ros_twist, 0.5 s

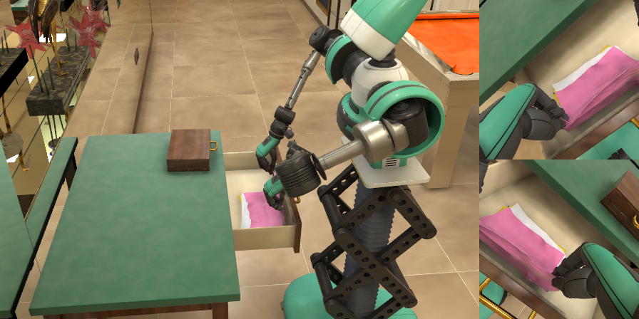R 270 -292 783, -26 4 -96, 96 12 -26, 0, tips 15 46 124, 22 53 126, 5 49 126, -13 47 121, -27 49 110. L 271 -88 781, -27 -5 -96, -96 11 26, 0, tips 14 -46 123, 22 -51 126, 5 -50 127, -13 -47 121, -27 -49 109. Base. Camera 531 1254 1806, -8 -84 -53, -100 9 0

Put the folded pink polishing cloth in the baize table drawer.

right_twist: {linear: {x: 0.053, y: 0.000, z: -0.062}, angular: {x: -0.01, y: 0.07, z: 0.00}}
right_gripper: {position: 0.000}
right_thumb: {thumb_x: 0.000, thumb_y: 0.000, thumb_z: 0.000}
right_index: {index_x: 0.000, index_y: 0.000, index_z: 0.000}
right_middle: {middle_x: 0.000, middle_y: 0.000, middle_z: 0.000}
right_ring: {ring_x: 0.000, ring_y: 0.000, ring_z: 0.000}
right_little: {little_x: 0.000, little_y: 0.000, little_z: 0.000}
left_twist: {linear: {x: 0.049, y: -0.004, z: -0.063}, angular: {x: 0.00, y: 0.07, z: 0.00}}
left_gripper: {position: 0.000}
left_thumb: {thumb_x: 0.000, thumb_y: 0.000, thumb_z: 0.000}
left_index: {index_x: 0.000, index_y: 0.000, index_z: 0.000}
left_middle: {middle_x: 0.000, middle_y: 0.000, middle_z: 0.000}
left_ring: {ring_x: 0.000, ring_y: 0.000, ring_z: 0.000}
left_little: {little_x: 0.000, little_y: 0.000, little_z: 0.000}
cmd_vel: {linear: {x: 0.000, y: 0.000}, angular: {z: 0.000}}
